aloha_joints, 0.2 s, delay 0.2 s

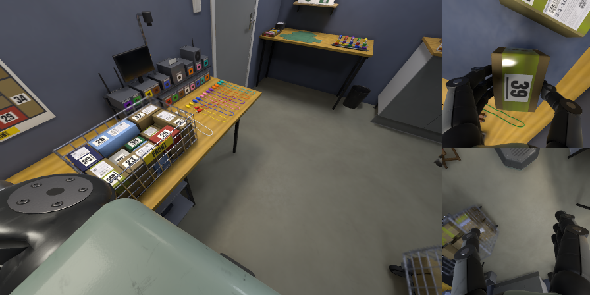R joints 164 38 -141 108 -83 51 75, 437 -304 395, 0 0 -100, 48 88 0, 126, tips 0 -75 145, 23 74 147, 0 74 147, -23 74 147. L joints 57 136 -127 59 -41 49 -47, -262 772 118, 0 1 -100, -27 96 1, 72, tips 0 47 145, 23 -43 147, 0 -43 147, -23 -43 147. Torso joints 691. Base. Head 29 49. Camera 119 39 615, 58 32 -75, 48 -88 0
[0.996, 2.376, -2.221, 1.030, -0.718, 0.849, -0.817, 0.57, 0.000, 0.047, 0.145, 0.023, -0.043, 0.147, 0.000, -0.043, 0.147, -0.023, -0.043, 0.147, 2.869, 0.670, -2.462, 1.882, -1.456, 0.882, 1.311, 1.00, 0.000, -0.075, 0.145, 0.023, 0.074, 0.147, 0.000, 0.074, 0.147, -0.023, 0.074, 0.147, 0.691, 0.000, 0.000, 0.000, 0.500, 0.849]

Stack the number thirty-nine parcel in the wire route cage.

[0.814, 2.371, -1.959, 1.103, -0.859, 0.871, -0.614, 0.45, 0.000, 0.033, 0.144, 0.023, -0.034, 0.146, 0.000, -0.035, 0.146, -0.023, -0.035, 0.146, 2.869, 0.670, -2.462, 1.882, -1.456, 0.883, 1.311, 1.00, 0.000, -0.075, 0.145, 0.023, 0.074, 0.147, 0.000, 0.074, 0.147, -0.023, 0.074, 0.147, 0.691, 0.000, 0.000, 0.000, 0.499, 0.849]
